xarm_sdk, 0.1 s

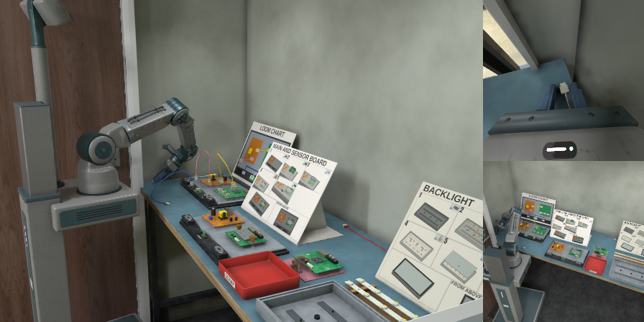R 438 361 836, -70 27 -66, 36 93 0, 30. Base. Camera -392 -1655 1431, 54 81 -23, 83 -55 0
arm.set_servo_cartesian([437.6, 360.7, 836.5, 179.9, -48.4, 159.0])
arm.set_gripper_position(228)
base.move(0.0, 0.0, 0.0)

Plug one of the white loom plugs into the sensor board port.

arm.set_servo_cartesian([437.7, 360.5, 835.9, 179.8, -48.3, 159.0])
